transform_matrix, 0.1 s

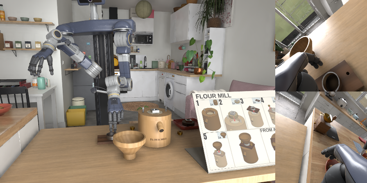R 442 -155 326, 5 0 -100, 100 1 5, 96, tips 15 -12 123, 21 106 124, 4 106 125, -13 107 122, -28 104 102. L 466 216 74, 0 1 -100, -93 -38 0, 79, tips 15 0 124, 24 -93 125, 6 -94 125, -10 -40 66, -22 -39 60. Base. Camera 1319 508 401, -97 -19 -17, -19 98 0
right matrix: -0.010 0.999 0.053 0.442 1.000 0.010 -0.004 -0.155 -0.004 0.053 -0.999 0.326; gripper: 0.096; thumb: 0.015 -0.012 0.123; index: 0.021 0.106 0.124; middle: 0.004 0.106 0.125; ring: -0.013 0.107 0.122; little: -0.028 0.104 0.102
left matrix: 0.376 -0.927 -0.002 0.466 -0.927 -0.376 0.005 0.216 -0.006 0.000 -1.000 0.074; gripper: 0.079; thumb: 0.015 0.000 0.124; index: 0.024 -0.093 0.125; middle: 0.006 -0.094 0.125; ring: -0.010 -0.040 0.066; little: -0.022 -0.039 0.060
base: 0.000 0.000 0.000

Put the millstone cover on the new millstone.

right matrix: -0.010 0.999 0.051 0.442 1.000 0.010 -0.006 -0.155 -0.006 0.051 -0.999 0.326
left matrix: 0.379 -0.925 -0.002 0.465 -0.925 -0.379 -0.004 0.214 0.002 0.004 -1.000 0.056; gripper: 0.068; thumb: 0.015 -0.005 0.124; index: 0.024 -0.088 0.125; middle: 0.006 -0.089 0.125
